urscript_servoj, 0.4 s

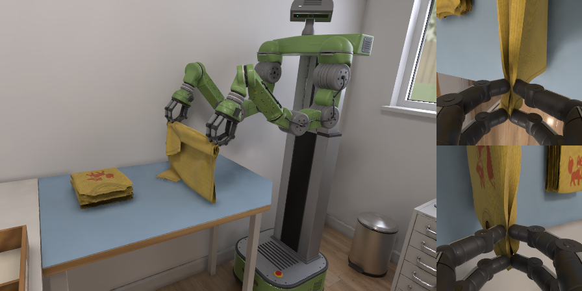R joints 1 11 50 75 124 144 122, 625 -209 1038, 43 0 -90, 90 0 43, 0, tips 18 -10 144, 18 7 143, -18 7 143, -18 -6 143. L joints -4 4 66 61 129 134 134, 625 166 1037, 43 0 -90, -90 0 -43, 0, tips 18 9 143, 18 -7 143, -18 -8 144, -18 7 143. Torso joints 698. Base. Camera 1133 945 1282, -54 -80 -27, -84 54 7
servoj([0.0245, 0.1954, 0.8781, 1.3065, 2.1600, 2.5075, 2.1288]) # right
rq_move(255) # right
set_thumb([0.018, -0.010, 0.144]) # right
set_index([0.018, 0.007, 0.143]) # right
set_middle([-0.018, 0.007, 0.143]) # right
set_ring([-0.018, -0.006, 0.143]) # right
servoj([-0.0710, 0.0667, 1.1507, 1.0720, 2.2457, 2.3361, 2.3316]) # left
rq_move(255) # left
set_thumb([0.018, 0.009, 0.143]) # left
set_index([0.018, -0.007, 0.143]) # left
set_middle([-0.018, -0.008, 0.144]) # left
set_ring([-0.018, 0.007, 0.143]) # left
set_torso([0.698])
set_base([0.000, 0.000, 0.0000])

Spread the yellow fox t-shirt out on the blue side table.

servoj([0.0254, 0.0334, 0.8399, 1.4888, 2.1798, 2.4817, 2.1483]) # right
set_thumb([0.018, 0.018, 0.127]) # right
set_index([0.018, -0.030, 0.116]) # right
set_middle([-0.018, -0.030, 0.116]) # right
set_ring([-0.018, 0.029, 0.116]) # right
servoj([-0.0773, -0.1526, 1.1910, 1.2089, 2.2866, 2.2708, 2.3817]) # left
set_thumb([0.018, -0.016, 0.127]) # left
set_index([0.018, 0.028, 0.117]) # left
set_middle([-0.018, 0.029, 0.116]) # left
set_ring([-0.018, -0.029, 0.117]) # left
set_base([0.000, 0.000, 0.0002])
